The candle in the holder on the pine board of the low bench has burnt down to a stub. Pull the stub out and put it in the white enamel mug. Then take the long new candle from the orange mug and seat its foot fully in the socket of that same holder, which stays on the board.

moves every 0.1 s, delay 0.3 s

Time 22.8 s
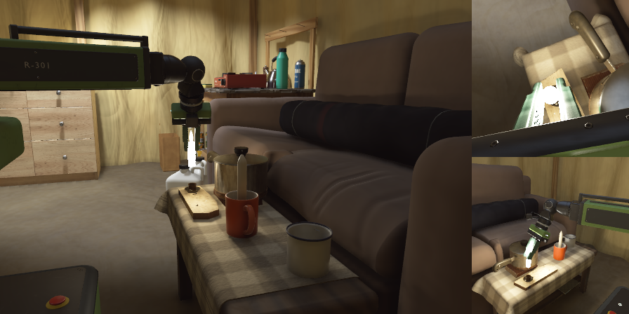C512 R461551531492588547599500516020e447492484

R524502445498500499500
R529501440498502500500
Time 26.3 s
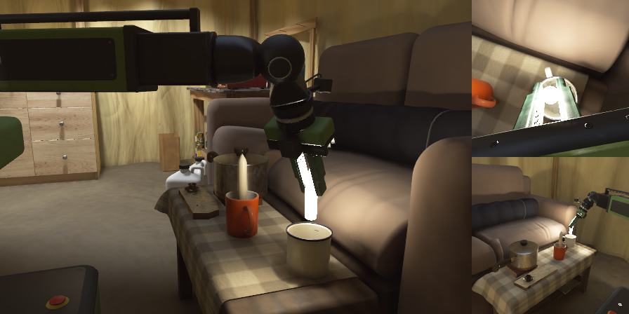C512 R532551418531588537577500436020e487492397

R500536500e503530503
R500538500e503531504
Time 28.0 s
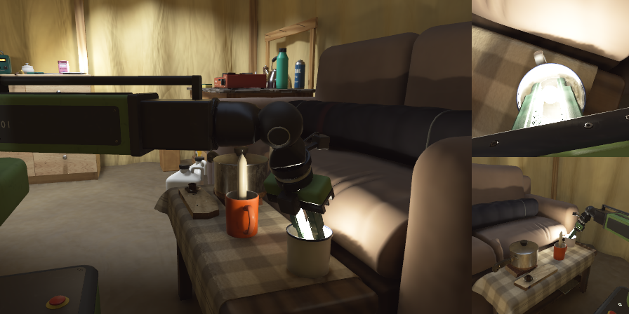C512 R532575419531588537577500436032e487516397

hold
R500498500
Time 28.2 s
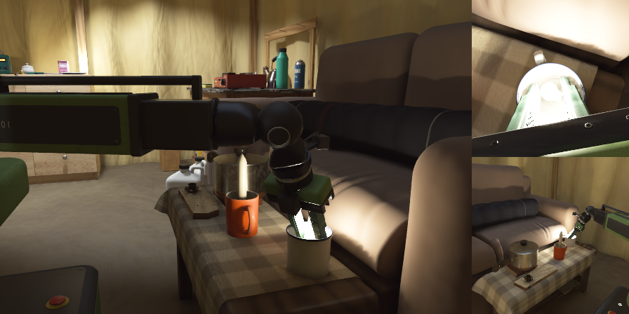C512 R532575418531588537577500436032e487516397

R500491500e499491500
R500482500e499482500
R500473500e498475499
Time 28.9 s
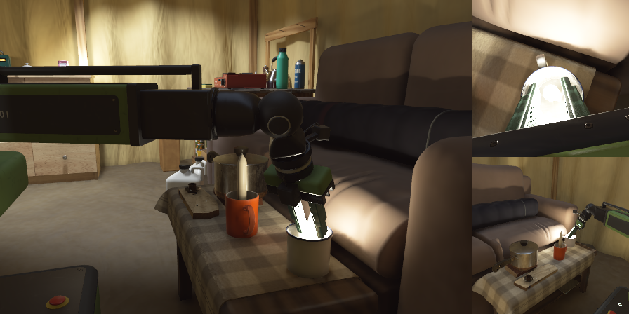C512 R532567418531588537577500436032e487510397

hold
hold
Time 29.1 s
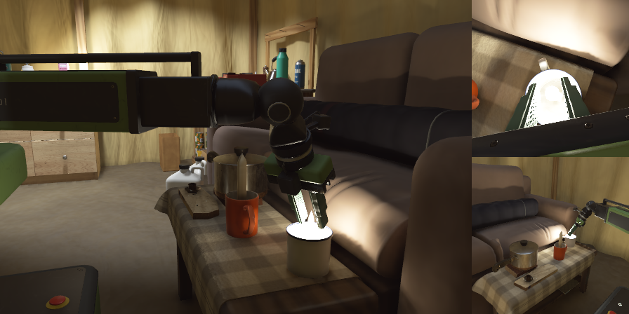C512 R532564418531588537576500436032e487505397

hold
R492500508500497500508
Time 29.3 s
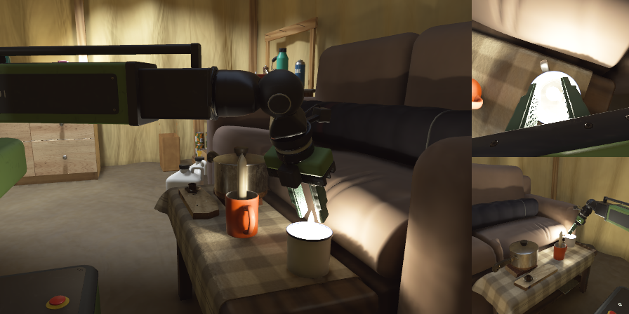C512 R532563418531588537576500436032e487504397

R484500516500493500516
R474499527501489499500
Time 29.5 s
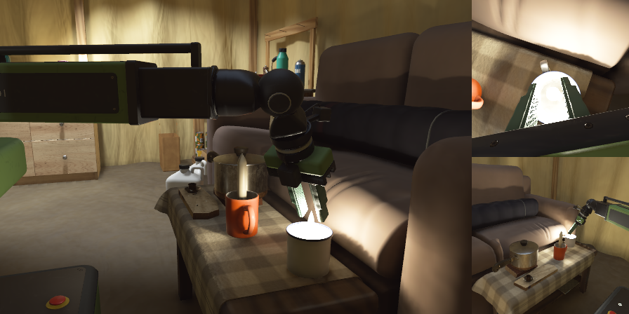C512 R532563419531588537577500436035e487504397

R466499535501485499507
R459498542501482499500
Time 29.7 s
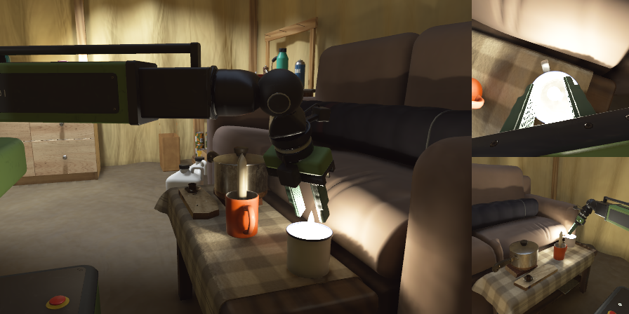C512 R531563420530588537578500438048e486504399

R455499546501480500508
R452498548502479500500
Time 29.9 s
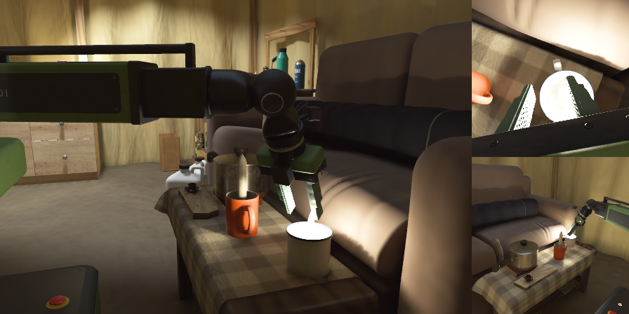C512 R525563427527587540583500445055e483504401

R452498549502479500500
R454498546502480500500
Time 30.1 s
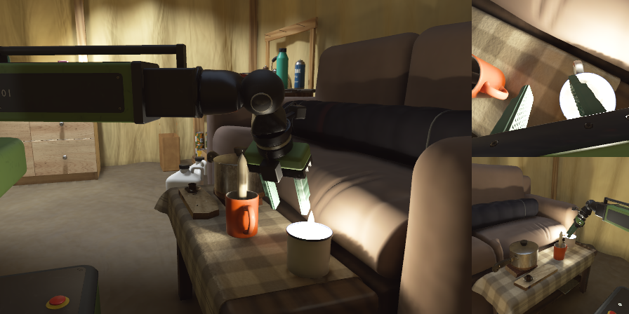C512 R519563432524587542588499452063e478504406

R458498543502482500500
R465499537502484500500
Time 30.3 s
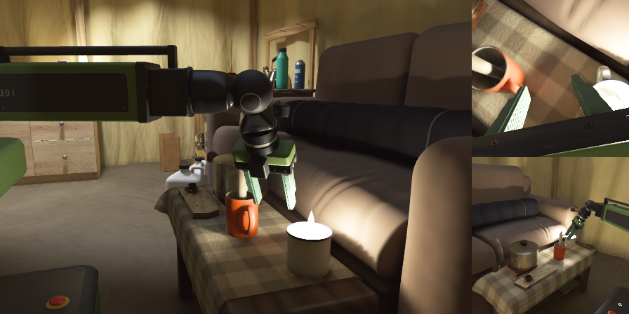C512 R510562442518587546593500464063e474504410

R473499530501488500503
R482499519501492500500
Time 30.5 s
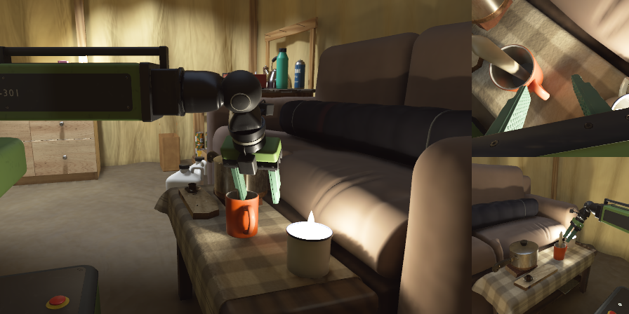C512 R505562447515587548596500471063e470504415

R491499510
hold
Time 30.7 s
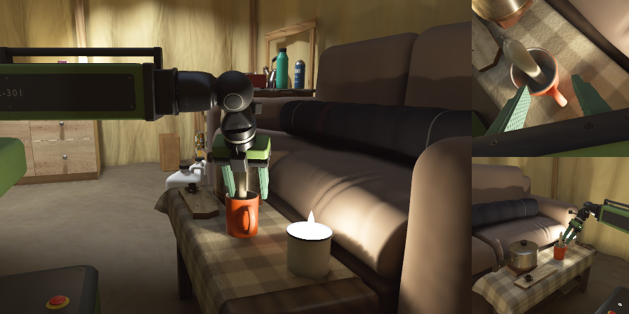C512 R500562452511586549598500479065e468504418

hold
hold
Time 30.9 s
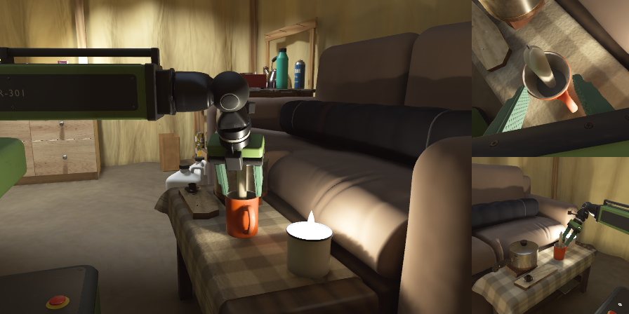C512 R498562454510586550598500482066e467504420

hold
hold
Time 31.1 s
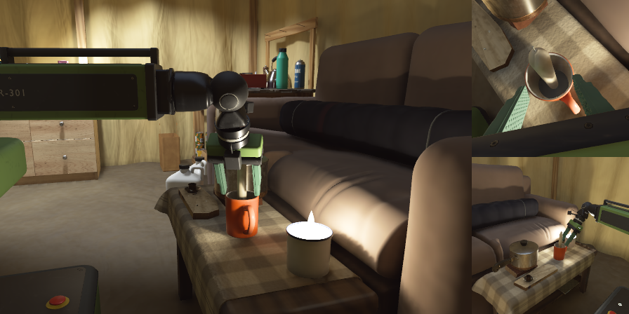C512 R498562455509586550598500482066e467504420

hold
R501500506500500500491
R503500513500500500484
R503500518
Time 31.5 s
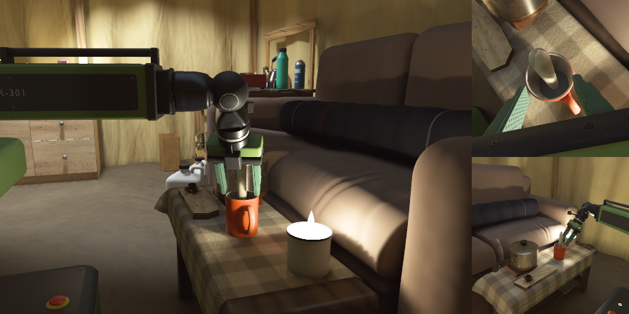C512 R498562455509586550598500482066e467504420

R504500518500500501492
R503500515
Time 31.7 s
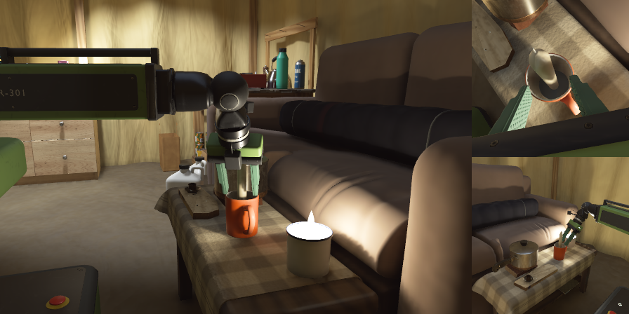C512 R498562456509586550598500482050e467504421

R502500512
hold
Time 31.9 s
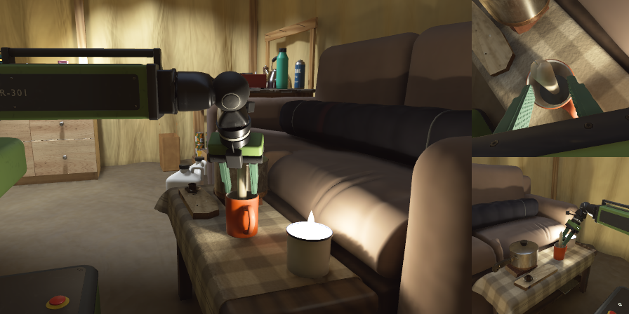C512 R499562459509586550598500482042e468504423

hold
hold
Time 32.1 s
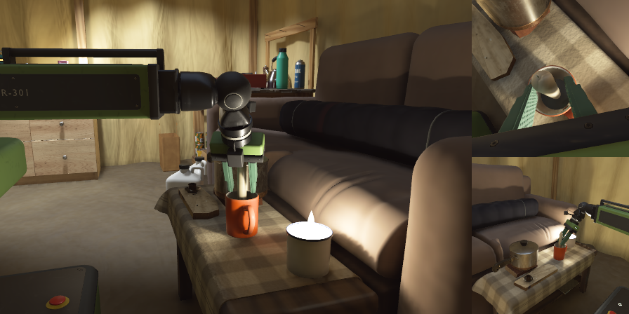C512 R499562461508586550598501482042e469504425

R500500500500500500460
R500500500500500500460
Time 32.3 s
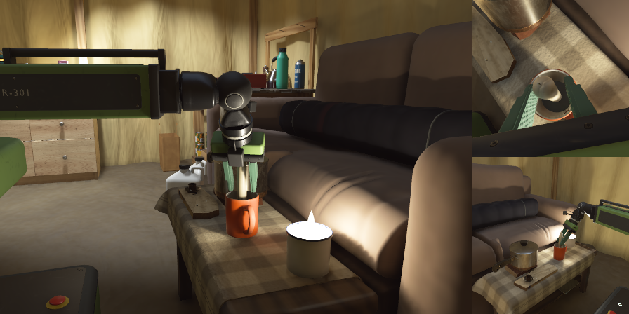C512 R499562462508586550598501482042e469504426

R500500500500500500465
hold
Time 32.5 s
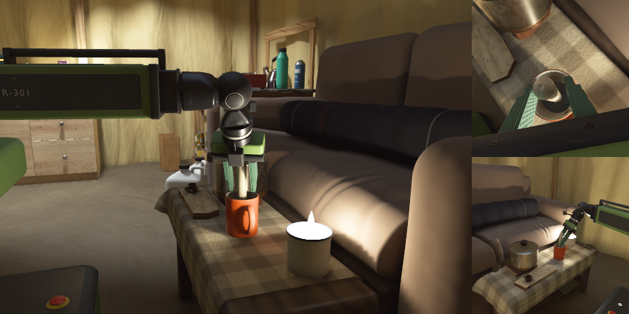C512 R499562462508586550598501482028e469504426

hold
hold
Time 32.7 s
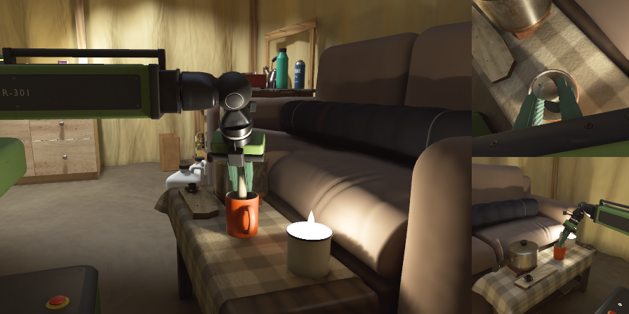C512 R499562462509586550598501482021e469504426

R500498500
R500492500e500493500
R500484500e500484500
R501474500e500477498
R501466500e499472496
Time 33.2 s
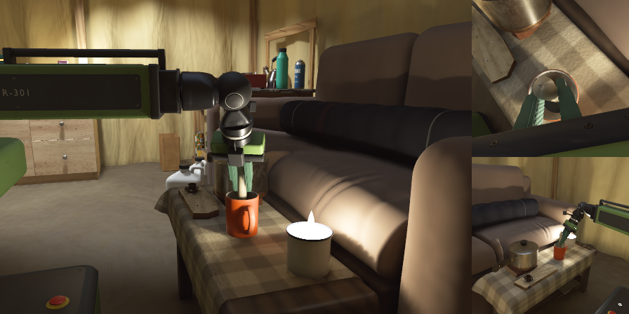C512 R499561462508586550598501482021e469504426

R500462500e499469496
R500463500e499469497
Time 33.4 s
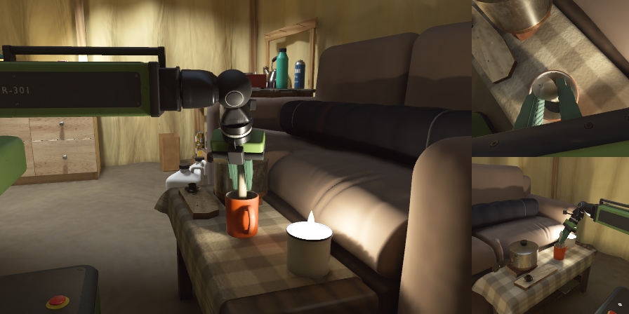C512 R499559462508586550598501482021e469501426

R500463500e499469498
R500464500e500469499
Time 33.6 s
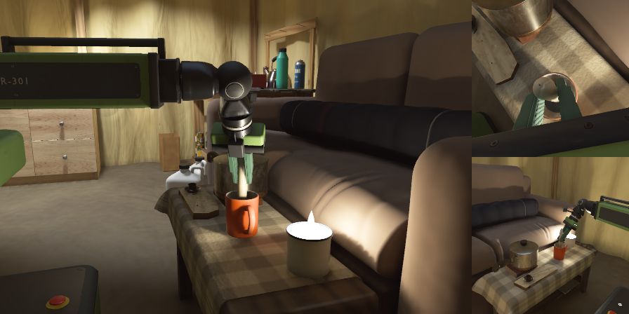C512 R500554462509586551598501482021e469496425

R500465500e500469500
R500469500e500469502
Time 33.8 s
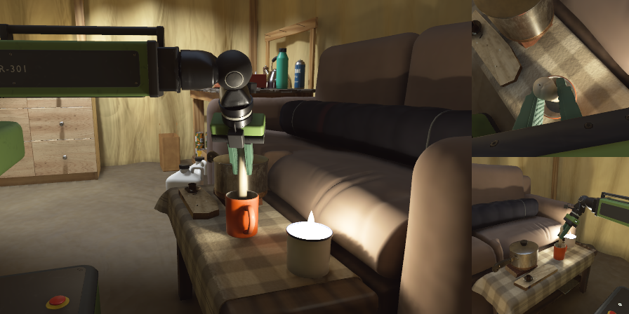C512 R499549462509585552598501482021e469491425

R500476500e500474503
hold
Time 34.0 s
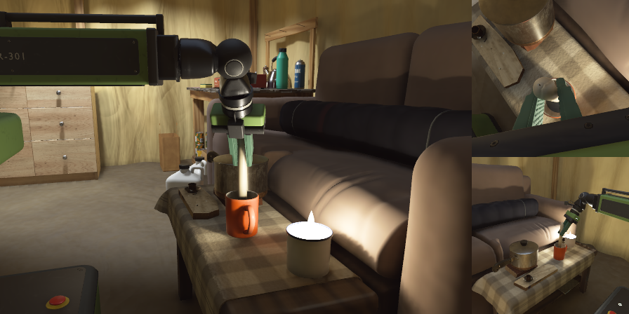C512 R500544462509585552598501482021e469486425

hold
hold
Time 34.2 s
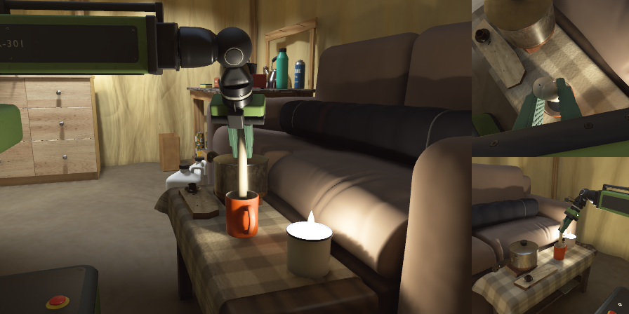C512 R500539462509586551598501482021e469481426

hold
R495500510500498500500
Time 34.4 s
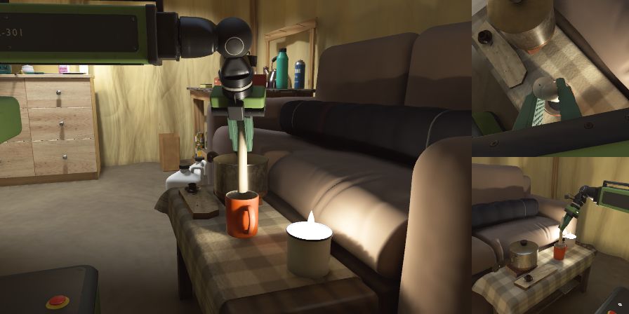C512 R499537462508586550598501482021e469479426

R490500522500496500500
R482500537500494500500
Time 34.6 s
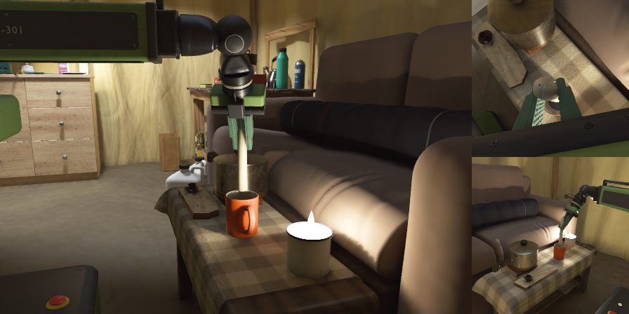C512 R499537462508586550598501482021e469479426

R476500547500493501500
R471499556501492504500
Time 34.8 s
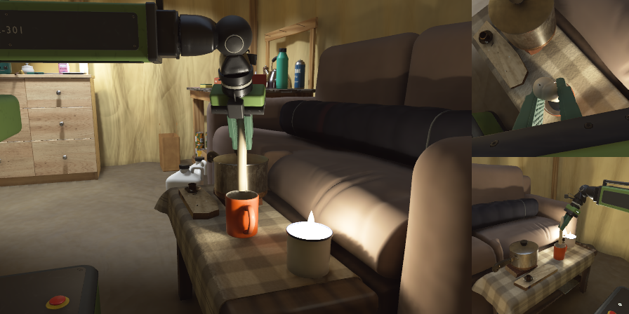C512 R498537465507586550599501485021e468479428

R468499563501491506500
R467498567501490509500
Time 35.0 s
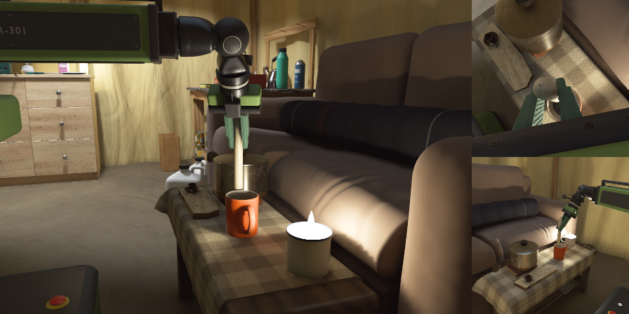C512 R494537473505586550599501488021e467479433

R466498569501490511500
R467497569501490512500
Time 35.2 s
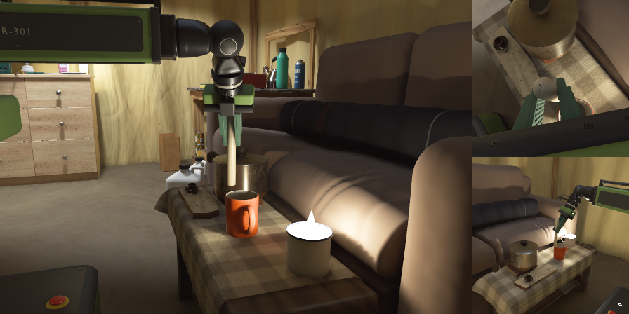C512 R491537480502586550600503491021e465479440

R468496569501490513500
R469495569500491512500
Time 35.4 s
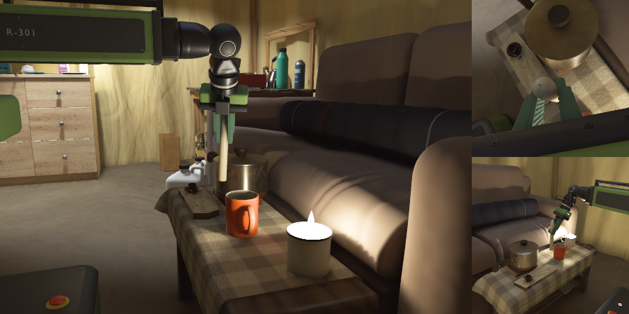C512 R484537493492586550599510498021e466479449

R470494569500491512500
R472494566500491510500
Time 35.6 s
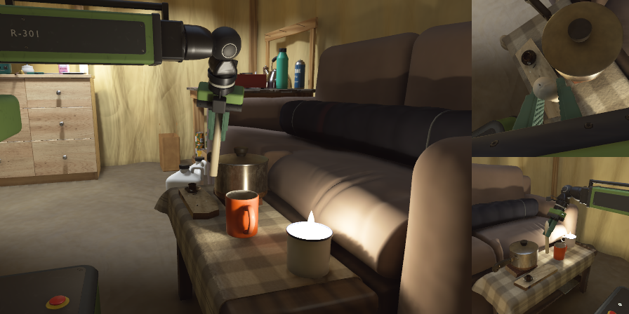C512 R479536504484585550599516503021e467479458

R475495561500492508500
R479496551500493505500
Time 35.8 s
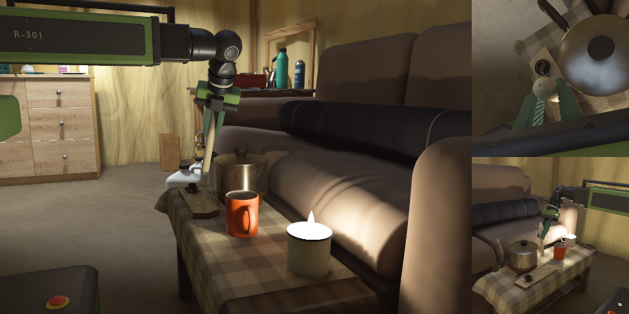C512 R476536512478585549598521507021e468479468

R483498540501495503500
R489498526
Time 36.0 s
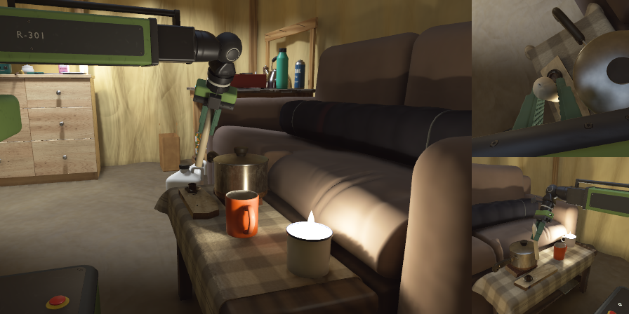C512 R472535522472584547596526511021e469479478

R494499514
hold
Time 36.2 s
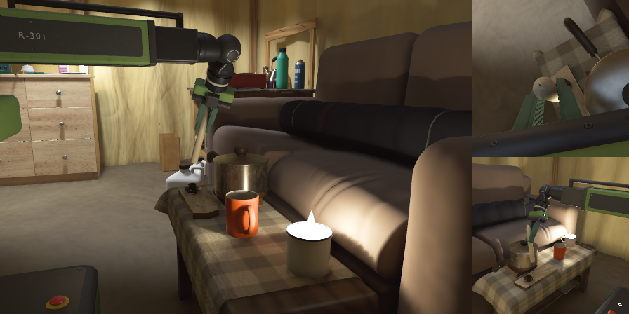C512 R469535529469583546595528514021e469479485

hold
hold
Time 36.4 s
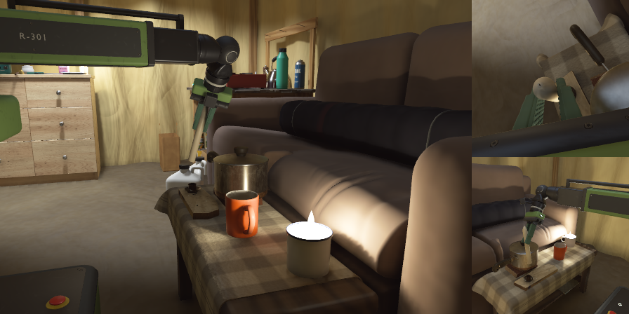C512 R468535532468583546595528516021e468479487

hold
R500502500
